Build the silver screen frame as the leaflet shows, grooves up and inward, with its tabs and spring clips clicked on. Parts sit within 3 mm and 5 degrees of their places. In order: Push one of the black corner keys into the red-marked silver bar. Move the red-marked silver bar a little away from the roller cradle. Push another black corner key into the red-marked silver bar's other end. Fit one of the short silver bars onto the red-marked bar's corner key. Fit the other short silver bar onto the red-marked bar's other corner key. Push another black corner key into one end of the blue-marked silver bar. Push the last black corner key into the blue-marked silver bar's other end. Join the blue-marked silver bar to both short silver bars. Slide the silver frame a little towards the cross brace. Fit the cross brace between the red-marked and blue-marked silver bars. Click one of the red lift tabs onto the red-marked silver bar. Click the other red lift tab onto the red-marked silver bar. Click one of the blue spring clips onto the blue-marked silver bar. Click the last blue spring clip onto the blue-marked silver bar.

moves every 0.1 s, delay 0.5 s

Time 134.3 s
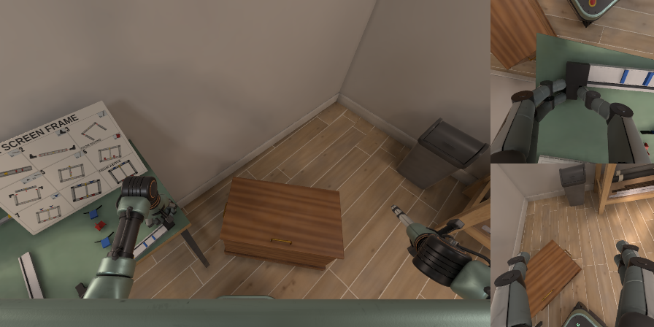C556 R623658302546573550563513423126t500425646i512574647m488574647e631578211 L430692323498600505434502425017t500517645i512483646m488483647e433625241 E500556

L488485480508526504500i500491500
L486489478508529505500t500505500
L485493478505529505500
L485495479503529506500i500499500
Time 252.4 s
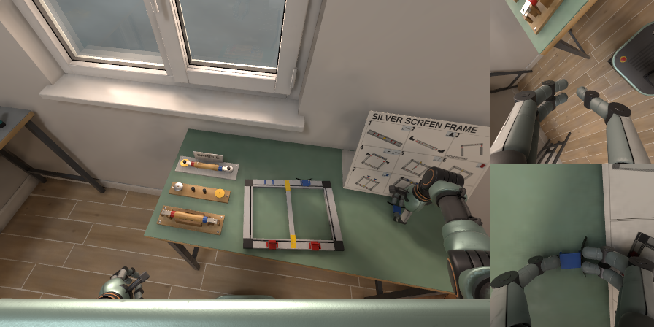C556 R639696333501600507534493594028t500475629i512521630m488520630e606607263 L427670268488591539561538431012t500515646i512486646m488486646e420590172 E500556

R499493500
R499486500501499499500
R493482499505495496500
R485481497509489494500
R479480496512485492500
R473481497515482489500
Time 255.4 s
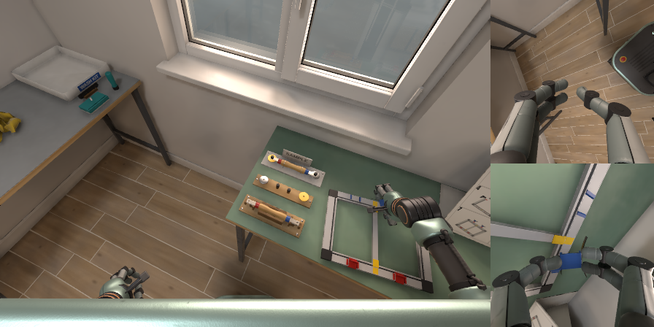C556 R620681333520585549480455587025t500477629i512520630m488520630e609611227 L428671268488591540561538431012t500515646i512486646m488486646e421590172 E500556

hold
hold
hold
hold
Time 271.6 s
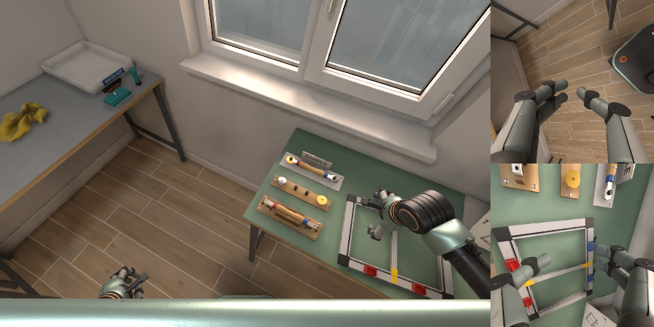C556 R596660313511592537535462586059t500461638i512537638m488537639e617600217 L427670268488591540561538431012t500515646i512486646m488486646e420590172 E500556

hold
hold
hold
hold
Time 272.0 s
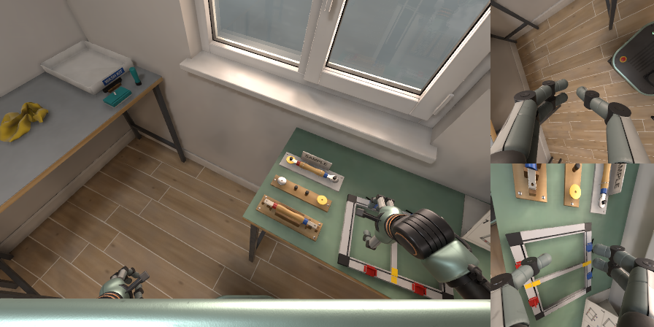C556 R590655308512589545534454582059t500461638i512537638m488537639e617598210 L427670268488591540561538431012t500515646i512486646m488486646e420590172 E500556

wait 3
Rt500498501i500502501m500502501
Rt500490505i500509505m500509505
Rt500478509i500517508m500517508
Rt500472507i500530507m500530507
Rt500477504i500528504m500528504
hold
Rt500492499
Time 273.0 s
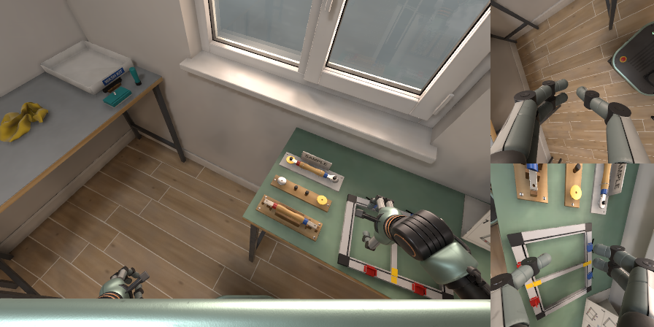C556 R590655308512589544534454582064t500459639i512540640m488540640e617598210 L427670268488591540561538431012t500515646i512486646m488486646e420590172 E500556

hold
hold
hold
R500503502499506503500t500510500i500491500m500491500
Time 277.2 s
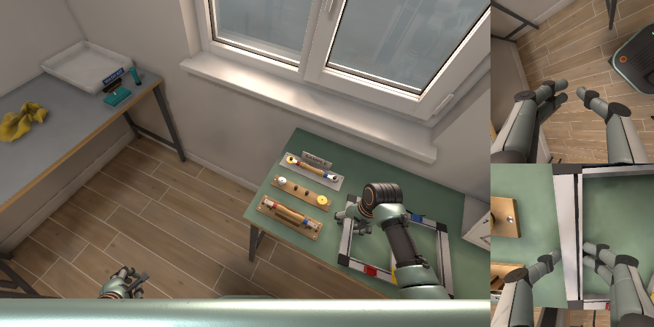C556 R591692316500600500594500465031t500475645i512523647m488523647e589621238 L427670268488591540561538431012t500515646i512486646m488486646e420590172 E500556

hold
R500500499
R501500499i500494499
R501500499500501500500
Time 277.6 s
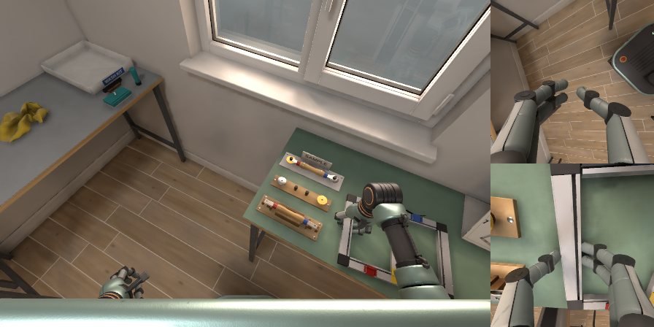C556 R591692316500600500594500465028t500476645i512521646m488521646e589621237 L427670268488591540561538431012t500515646i512486646m488486646e420590172 E500556

R502500499
R502500498
R502500499
hold
hold
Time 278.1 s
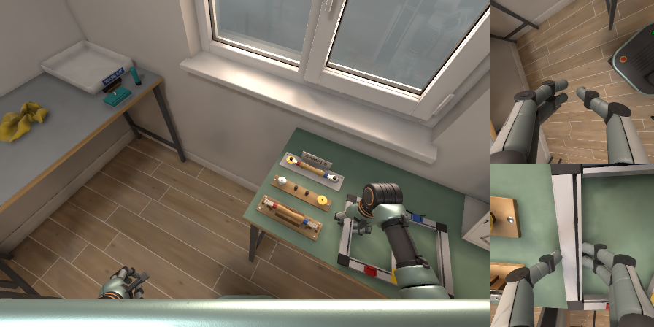C556 R591692316500600500593500465026t500477645i512520646m488521646e589621237 L427670268488591540561538431012t500515646i512486646m488486646e420590172 E500556

hold
hold
R500499500t500504499i500498499m500497499
Rt500501500i500499500m500499500
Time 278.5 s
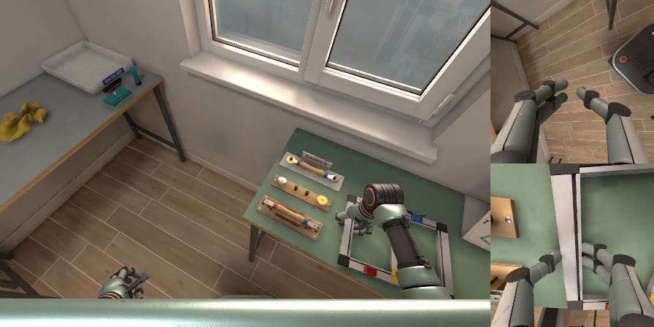C556 R591692316500600500593500464026t500477645i512520646m488521646e589621237 L428670268488591540561538431012t500515646i512486646m488486646e420590172 E500556

R500498500t500498500i500501500m500502500
R500497499t500497500i500503500m500503500
R500493499t500496500i500504500m500504500
R500486500501498500500t500492500i500510500m500509500
R503475502504491498500t500487500i500515500m500514500
R507465504507482497500t500490500
R509462505509476495500
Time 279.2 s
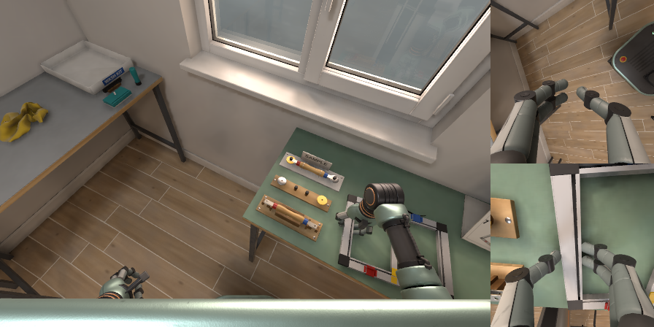C556 R591691316500600500593500464029t500475645i512521647m488522646e589621237 L427670268488591539561538431012t500515646i512486646m488486646e420590172 E500556

R510462506510472493500m500504500
R510463507510471491500t500499500
R511465507510472490500t500499500
R510467507509472489500
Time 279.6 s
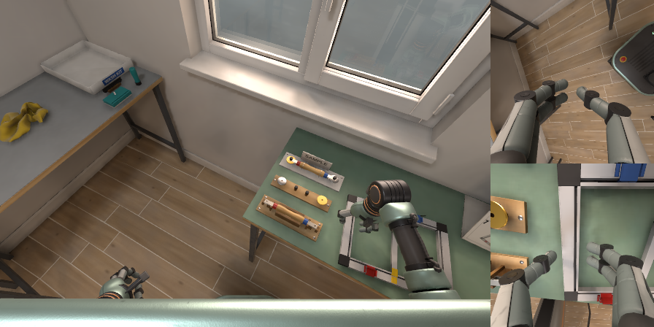C556 R592683316502600504596499473049t500465645i512532647m488532646e592620235 L427670268488591539561538431012t500515646i512486646m488486646e420590172 E500556

R510467506509472488500
R511467506509473487500
R510471506508475487500
R508477506506480489500
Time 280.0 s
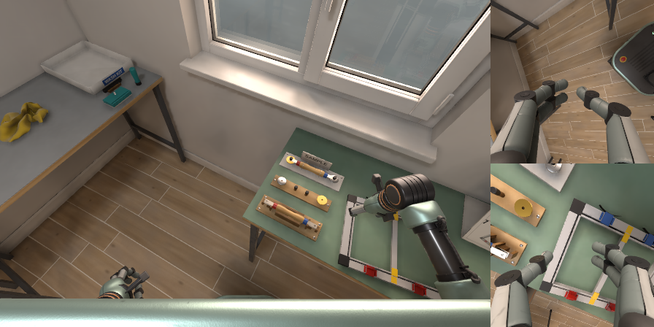C556 R598665320509597524597487519059t500462645i512537646m488537646e607611228 L427670268488591540561538431012t500515646i512486646m488486646e420590172 E500556

R505483504504486491500
R503488503503490493500
R501493501502494496500
R501496501501497498500
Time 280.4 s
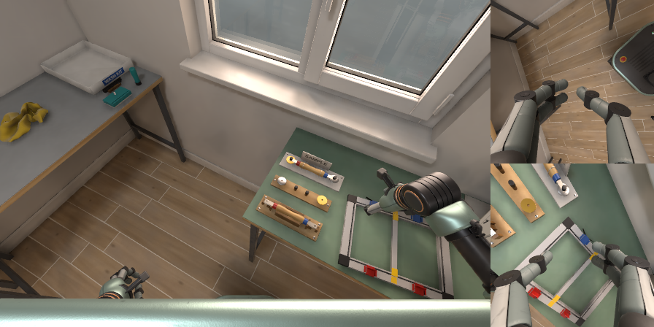C556 R602651323514590540578465552059t500461645i512538646m488538646e622597225 L427670268488591540561538431012t500515646i512486646m488486646e420590172 E500556

R501497500
hold
R500499500500500500500
hold
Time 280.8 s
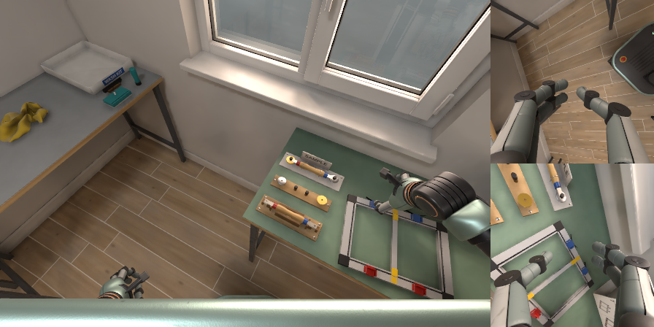C556 R604646325516587547565455562059t500461645i512538646m488538646e628589226 L427670268488591540561538431012t500515646i512486646m488486646e420590172 E500556

hold
hold
R498505501499505503500t500502500i500499500m500499500
R497512502497511507500t500505500i500496500m500496500
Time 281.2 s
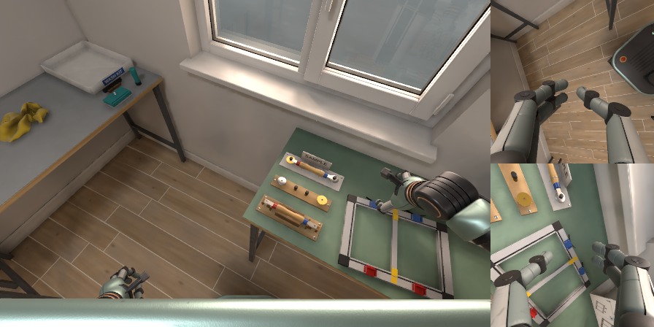C556 R604645325516587547564454562059t500461645i512538646m488538646e629587226 L427670268488591540561538431012t500515646i512486646m488486646e420590172 E500556

R495519503495517511500t500501500i500499500m500499500
R494523504493522513500t500505500i500496500m500496500
R493526505492525513500t500500501i500499500m500499500
R492527505491525513500t500500501
R492528505491525511500t500498500
R493528505491526510500
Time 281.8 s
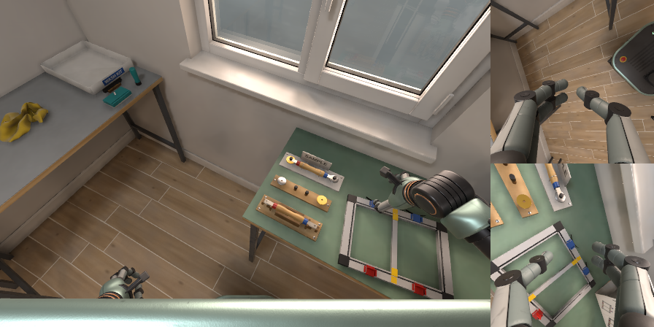C556 R604648325515588544571459558057t500463645i512537647m488537646e625594226 L427670268488591540561538431012t500515646i512486646m488486646e420590172 E500556

R493528505491527509500
R494527504491526508500
R494528504491525506500
R495527504491523505500
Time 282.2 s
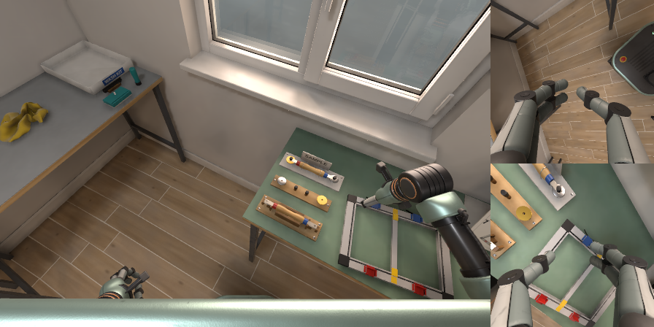C556 R601659327510595529593481532052t500465646i512534647m488535646e610609232 L427670268488591540561538431012t500515646i512486646m488486646e420590172 E500556

R495522503493518504500
R497516502495513502500
R499510500497507500500
R500506499
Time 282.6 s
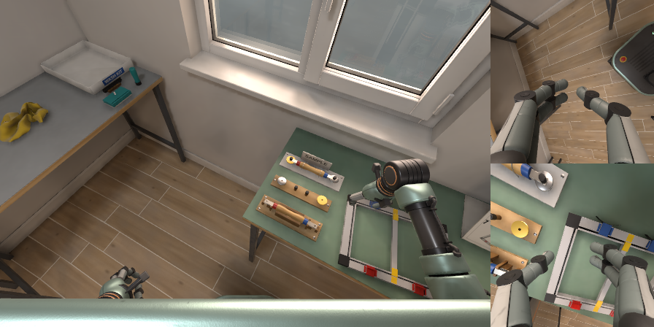C556 R598672329504599513600497495054t500464646i512534647m488535646e598617242 L427670268488591540561538431012t500515646i512486646m488486646e420590172 E500556

hold
R500500500
hold
hold
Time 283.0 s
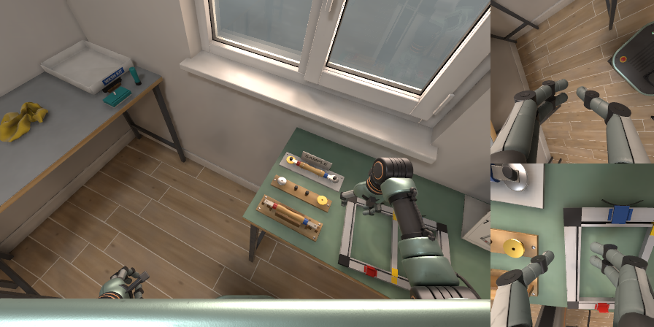C556 R596682330500600501595500468054t500463646i512534647m488535646e591619250 L427670268488591539561538431012t500515646i512486646m488486646e420590172 E500556

hold
R500504499501500500500t500505500i500495500m500495500
R501508499
R501511499t500505500i500495500m500495500
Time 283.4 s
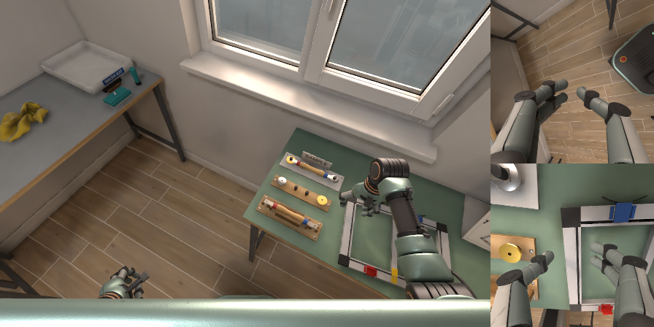C556 R596684330500600499594500466054t500463646i512534647m488535646e590619251 L427670268488591539561538431012t500515646i512486646m488486646e420590172 E500556

R500512499500500501500t500505500i500495500m500495500
R500512499t500505500i500495500m500495500
R500510500t500505500i500495500m500495500
R500505500t500505500i500495500m500495500
Rt500505500i500495500m500495500
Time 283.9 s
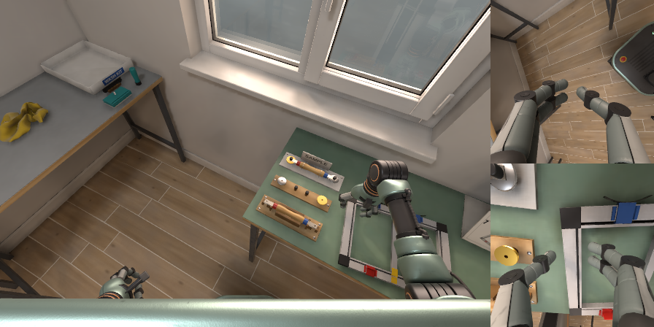C556 R596688330500600500594500466045t500468646i512530647m488530647e590619251 L427670268488591540561538431012t500515646i512486646m488486646e420590172 E500556

Rt500505500i500495500m500495500
Rt500505500i500495500m500495500
Rt500500499i500495500m500495500
Rt500503499i500499500m500499500
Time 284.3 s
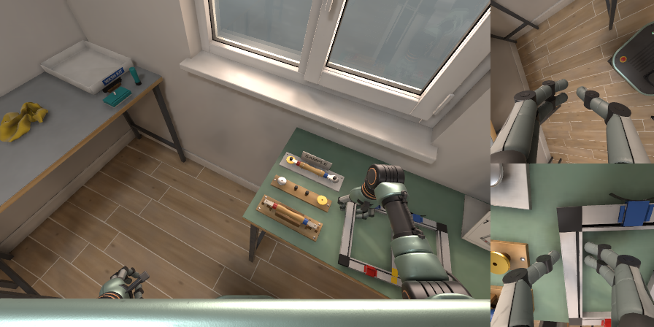C556 R597692330499600500594501466034t500473646i512525646m488525646e589619252 L427670268488591539561538431012t500515646i512486646m488486646e420590172 E500556

Rt500506498i500497499m500497499
Rt500511497i500495498m500495498
hold
Ri500493498m500493498
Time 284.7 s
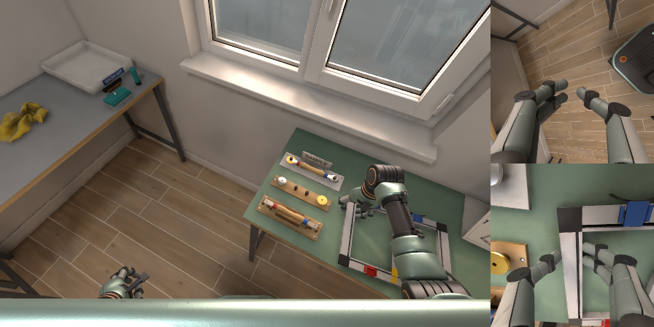C556 R597692330500600500594500466028t500476646i512522647m488522647e589619252 L427670268488591540561538431012t500515646i512486646m488486646e420590172 E500556

hold
hold
R500499499500501500500
hold
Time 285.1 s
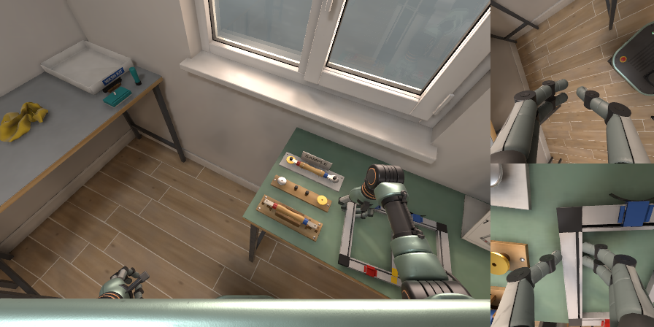C556 R597692330500600500594500466026t500478645i512522646m488521646e589619252 L427670268488591540561538431012t500515646i512486646m488486646e420590172 E500556

R501499499
hold
hold
hold
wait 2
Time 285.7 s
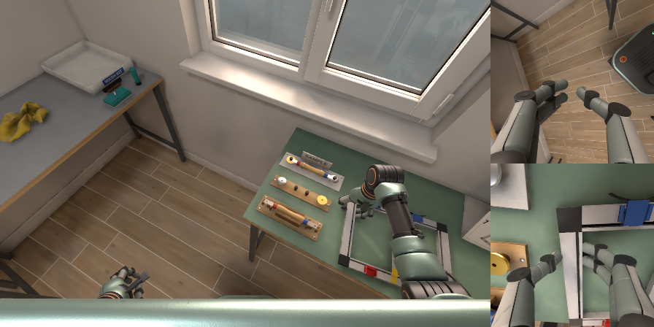C556 R597692330500600500594500465026t500478645i512521646m488521646e589619252 L427670268488591539561538431012t500515646i512486646m488486646e420590172 E500556

hold
R500499499
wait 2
R500498499t500508498i500494499m500494499
R500497499t500504499i500497499m500497499
Rt500499500i500501500m500501500
R500497499t500498500i500502500m500502500
R500493499t500497500i500503500m500503500
R500487499501499500500t500496500i500504500m500504500
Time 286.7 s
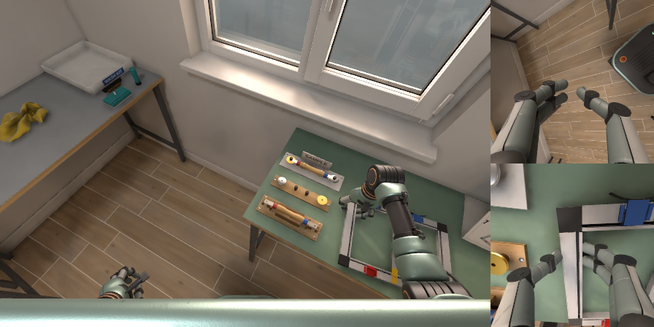C556 R597692330500600500594500465026t500478645i512521646m488521646e589619252 L427670268488591539561538431012t500515646i512486646m488486646e420590172 E500556

R502476498503491499500t500491500i500509500m500509500
R504465496505482498500t500487500i500513500m500514500
R505462494506475496500
R506463494507472495500
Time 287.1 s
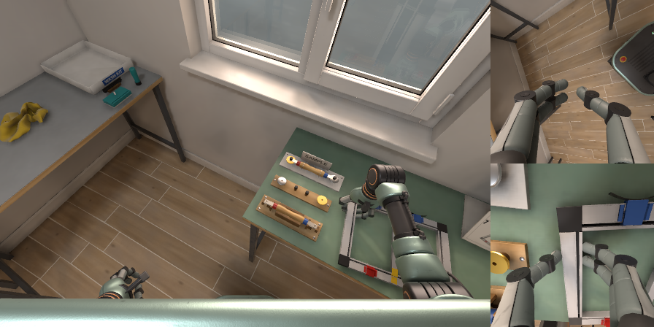C556 R597691330500600500594500465029t500476646i512523647m488523647e589619251 L427670268488591539561538431012t500515646i512486646m488486646e420590172 E500556

R506464495507471494500t500497500
R506464495507471494500i500502500
R506466495507471493500
R506465494507470491500
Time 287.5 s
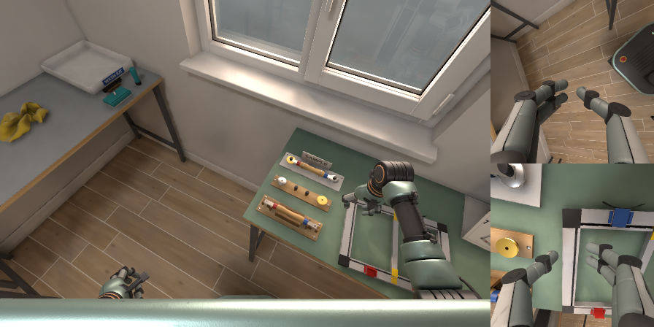C556 R598681329501600504597500478045t500468646i512530647m488530647e594618247 L427670268488591539561538431012t500515646i512486646m488486646e420590172 E500556

R505468494506473491500
R506469495505474491500
R505475496504479492500
R503482497503485493500
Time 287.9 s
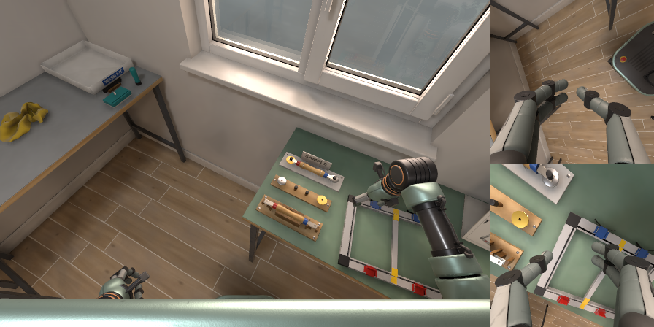C556 R600666327505598516598491519059t500461646i512537647m488538647e604613239 L427670268488591540561538431012t500515646i512486646m488486646e420590172 E500556

R501488498502490495500
R501492499501494498500
R500496500500497499500
R500498500
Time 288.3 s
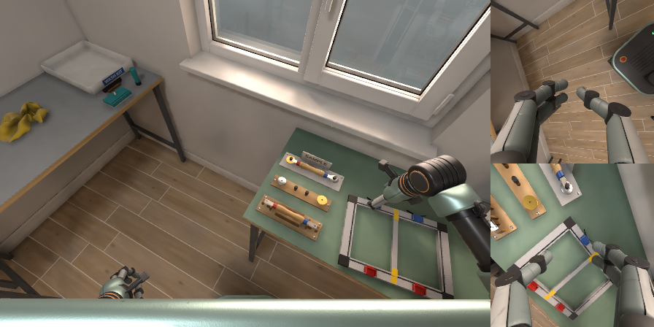C556 R604650325509595530576474559059t500461646i512538647m488538647e623598232 L427670268488591540561538431012t500515646i512486646m488486646e420590172 E500556

hold
hold
R500499500
hold
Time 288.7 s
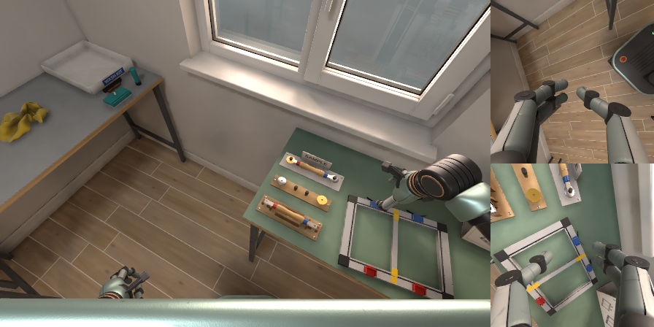C556 R604645325511594534566468568059t500461646i512538647m488538647e627591231 L427670268488591540561538431012t500515646i512486646m488486646e420590172 E500556

hold
hold
hold
hold
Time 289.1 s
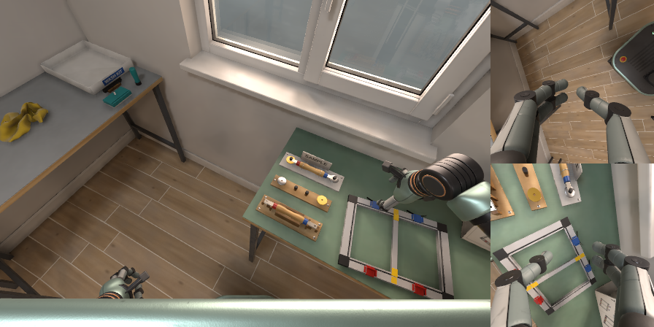C556 R604645325511594534565468569059t500461646i512538647m488538647e627591231 L427670268488591540561538431012t500515646i512486646m488486646e420590172 E500556

hold
hold
hold
hold
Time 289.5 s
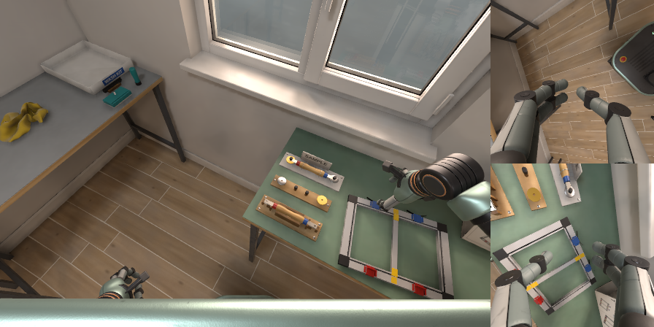C556 R604645325511594534565468569059t500461646i512538647m488538647e627591231 L427670268488591540561538431012t500515646i512486646m488486646e420590172 E500556

hold
hold
hold
hold
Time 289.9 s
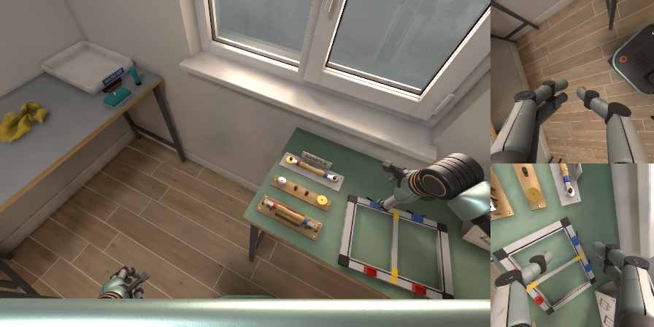C556 R604645325511594534565468569059t500461646i512538647m488538647e627591231 L427670268488591540561538431012t500515646i512486646m488486646e420590172 E500556

done
